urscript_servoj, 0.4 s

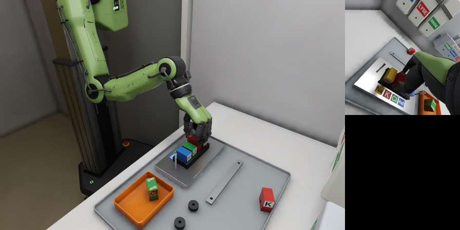R joints 19 16 102 -86 13, 562 -294 81, -3 -12 -99, 96 -28 0, 21, tips 15 21 124, 14 70 125, 7 44 71, -10 40 63. Torso joints 716. Camera 713 -828 537, -33 76 -56, 92 39 0
servoj([0.3315, 0.2781, 1.7717, -1.5059, 0.2328])
rq_move(198)
set_thumb([0.015, 0.021, 0.124])
set_index([0.014, 0.070, 0.125])
set_middle([0.007, 0.044, 0.071])
set_ring([-0.010, 0.040, 0.063])
set_torso([0.716])

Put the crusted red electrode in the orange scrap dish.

servoj([0.4679, 0.3532, 1.9045, -1.7986, 0.3244])
rq_move(237)
set_thumb([0.016, 0.041, 0.119])
set_index([0.018, 0.048, 0.118])
set_middle([0.007, 0.044, 0.067])
set_ring([-0.010, 0.040, 0.058])
